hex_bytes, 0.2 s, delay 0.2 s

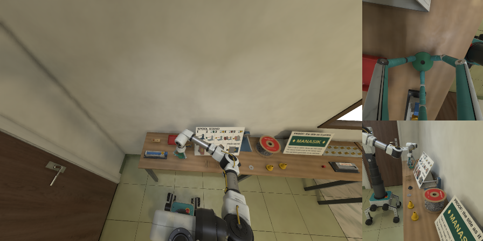R -3 1097 432, 0 100 1, -38 1 -93, 48, tips 0 -29 199, 26 16 199, -27 15 199. Base. Camera 1905, 0 79 61, 100 0 0

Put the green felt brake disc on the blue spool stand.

9A97AB74C91B7F7745CF8800800800800800800800800800800800800
